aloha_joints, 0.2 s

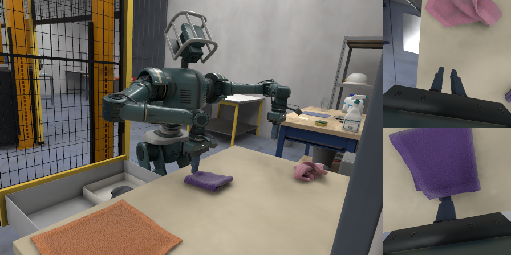R joints 74 54 -86 118 -103 86 -129, 391 -210 184, 1 0 -100, 21 -98 0, 0. L joints 97 48 -94 101 -85 91 -115, 469 219 289, 0 1 -100, 21 -98 -1, 18. Torso joints 377. Base. Camera 1024 -820 568, -72 65 -24, 66 75 8
[1.691, 0.829, -1.638, 1.756, -1.491, 1.586, -2.008, 0.16, 1.294, 0.949, -1.501, 2.059, -1.791, 1.506, -2.244, 0.00, 0.377, 0.000, 0.000, 0.000]

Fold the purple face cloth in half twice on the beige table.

[1.691, 0.829, -1.638, 1.756, -1.491, 1.586, -2.008, 0.16, 1.295, 0.950, -1.499, 2.060, -1.789, 1.507, -2.243, 0.30, 0.377, 0.000, 0.000, 0.000]
